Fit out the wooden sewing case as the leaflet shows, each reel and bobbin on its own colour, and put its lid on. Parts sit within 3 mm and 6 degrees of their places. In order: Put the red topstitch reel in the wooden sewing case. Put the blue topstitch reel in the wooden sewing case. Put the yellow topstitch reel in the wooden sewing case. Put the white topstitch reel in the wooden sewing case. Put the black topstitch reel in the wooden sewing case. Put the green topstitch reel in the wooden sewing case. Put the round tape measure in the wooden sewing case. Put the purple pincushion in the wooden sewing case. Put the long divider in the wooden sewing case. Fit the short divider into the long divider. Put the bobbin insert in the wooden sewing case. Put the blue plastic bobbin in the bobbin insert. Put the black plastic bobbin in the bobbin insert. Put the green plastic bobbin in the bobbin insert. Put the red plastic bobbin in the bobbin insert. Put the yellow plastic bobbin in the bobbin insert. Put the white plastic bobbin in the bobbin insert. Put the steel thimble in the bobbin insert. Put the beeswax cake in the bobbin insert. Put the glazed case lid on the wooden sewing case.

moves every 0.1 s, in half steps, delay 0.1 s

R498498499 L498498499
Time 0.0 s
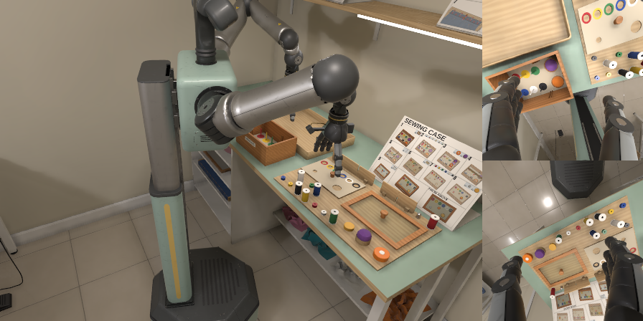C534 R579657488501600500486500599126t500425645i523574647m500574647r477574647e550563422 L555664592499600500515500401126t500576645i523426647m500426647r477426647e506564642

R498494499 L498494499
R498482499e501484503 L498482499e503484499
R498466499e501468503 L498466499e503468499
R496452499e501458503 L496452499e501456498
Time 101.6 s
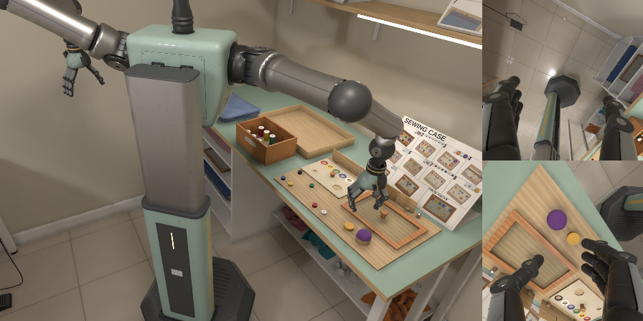C534 R614696474501600500401501511060t500460645i523538646m500538647r477538646e566582435 L341638584501600500565500576126t500576645i523426647m500426647r477426647e332539515

R503558448500494500500
R502552471
R502538490
R501520498
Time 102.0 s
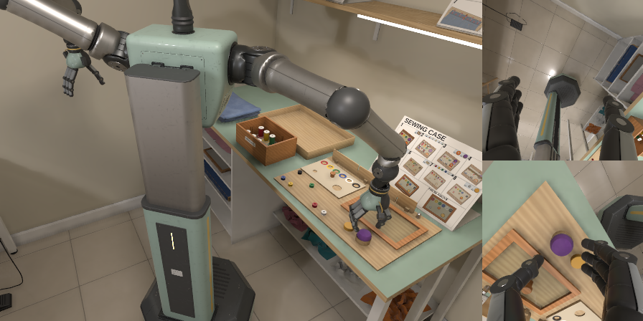C534 R615708461500600501400500506060t500460645i523538646m500538647r477538646e566586434 L341638584501600500566500576126t500576645i523426647m500426647r477426647e332539515

hold
hold
hold
hold
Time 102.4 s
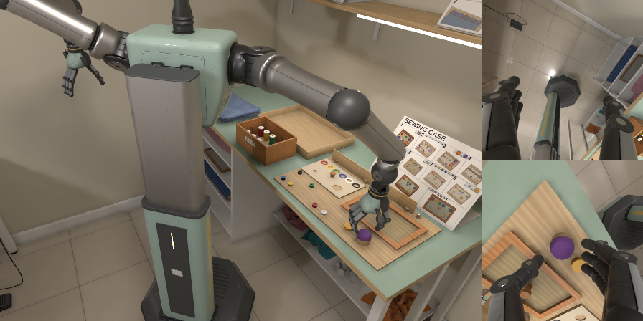C534 R615710461500600500400500506060t500460645i523538646m500538647r477538646e566587435 L341638584501600500566500576126t500576645i523426647m500426647r477426647e332539515

hold
R499500504
hold
hold
hold
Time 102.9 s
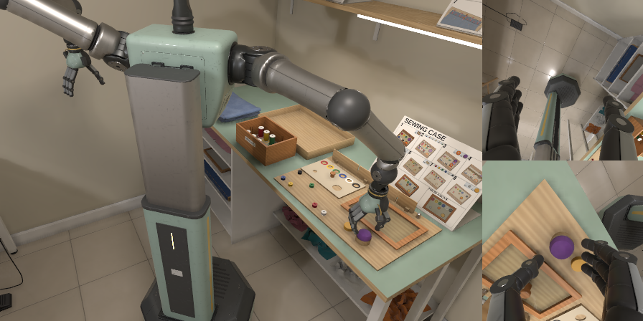C534 R614710462500600500400500506060t500460645i523538646m500538647r477538646e566587435 L341638584501600500566500576126t500576645i523426647m500426647r477426647e332539515

R500514500
R500530500e505526504
R502544501
R500548500
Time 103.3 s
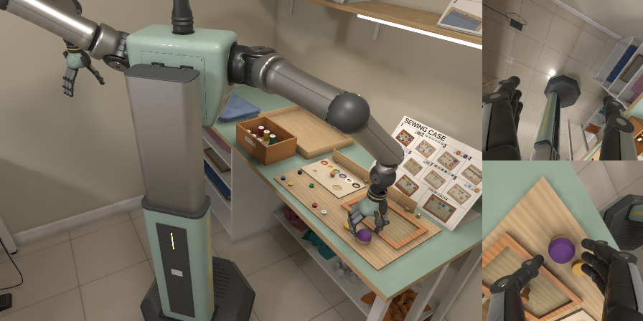C534 R615714462500600500400500506060t500460645i523538646m500538647r477538646e567590435 L341638584501600500565500576126t500576645i523426647m500426647r477426647e332539515

R500538500
R499524502
R499510502
R499502502
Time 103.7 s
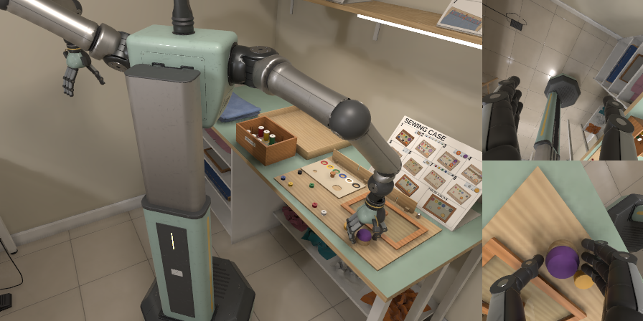C534 R615722461500600500400500506060t500460645i523538646m500538647r477538646e569595437 L341638584501600500565500576126t500576645i523426647m500426647r477426647e332539515

hold
Rt500504500i500497500m500496500r500497500
Rt500505500i500495500m500495500r500495500
Rm500495500
Rt500505500i500495500m500495500r500495500
